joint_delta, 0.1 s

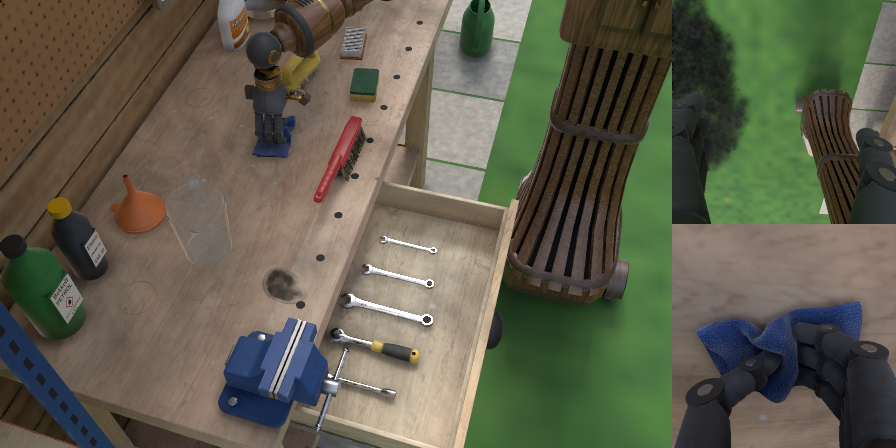R joints 13 65 57 64 -86 -37, 427 -750 181, 4 1 -100, 99 14 4, 12, tips 0 -12 142, 23 16 145, 0 18 146, -23 16 145. L joints -10 141 120 -47 58 -68, 435 370 454, 0 0 -100, 0 -100 0, 126, tips 0 76 145, 23 -74 147, 0 -74 147, -23 -74 147. Torso joints 791. Camera 1517 -175 1350, -58 -23 -78, -32 95 -5

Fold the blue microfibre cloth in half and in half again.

R501498495499501497502t500496502i500501501m500500501r500502501 L499504501503498499500
